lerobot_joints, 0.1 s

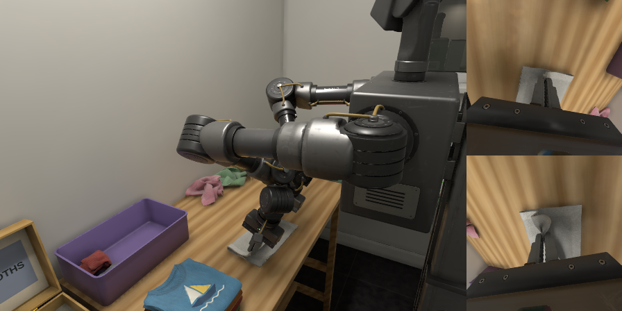R joints 91 -8 -128 122 -70 -35 131, 395 -60 50, 36 0 -93, -93 1 -36, 6. L joints 88 3 -130 131 -74 -45 128, 383 135 45, 37 0 -93, 93 -3 37, 4. Torso joints 757. Base. Camera -9 794 662, 52 -77 -37, -83 -55 -4
{"right_j1.pos": 91.2, "right_j2.pos": -7.8, "right_j3.pos": -128.4, "right_j4.pos": 121.6, "right_j5.pos": -69.6, "right_j6.pos": -35.2, "right_j7.pos": 130.7, "right_grip.pos": 5, "left_j1.pos": 87.6, "left_j2.pos": 3.2, "left_j3.pos": -129.9, "left_j4.pos": 130.7, "left_j5.pos": -74.3, "left_j6.pos": -44.7, "left_j7.pos": 128.0, "left_grip.pos": 3, "t1.pos": 756.8, "forward.pos": 0.0, "left.pos": 0.0, "turn_left.pos": 0.0}

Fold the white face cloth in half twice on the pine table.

{"right_j1.pos": 89.3, "right_j2.pos": -10.3, "right_j3.pos": -130.3, "right_j4.pos": 121.9, "right_j5.pos": -71.6, "right_j6.pos": -38.0, "right_j7.pos": 135.5, "right_grip.pos": 5, "left_j1.pos": 86.2, "left_j2.pos": 0.6, "left_j3.pos": -132.4, "left_j4.pos": 130.8, "left_j5.pos": -76.0, "left_j6.pos": -47.6, "left_j7.pos": 132.2, "left_grip.pos": 4, "t1.pos": 756.7, "forward.pos": -0.1, "left.pos": 0.0, "turn_left.pos": 0.0}
